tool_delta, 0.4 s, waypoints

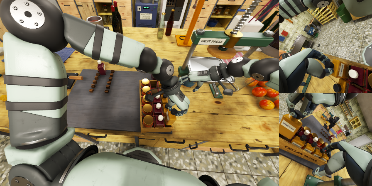R 239 413 315, -15 99 5, -93 -16 32, 66, tips 12 0 104, 20 79 105, 5 79 105, -9 34 55. L 148 405 182, 0 100 0, -84 0 54, 17, tips 12 -23 104, 20 -52 106, 6 -52 105, -9 -36 47. Base. Head 13 56. Camera 621, 0 83 56, 100 0 0

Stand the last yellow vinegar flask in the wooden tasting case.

R500500500500500500499t500501500i500500500m500500500r500500500 L501501539500500501485t503485496i498511496m500505498r500500500 B500500500
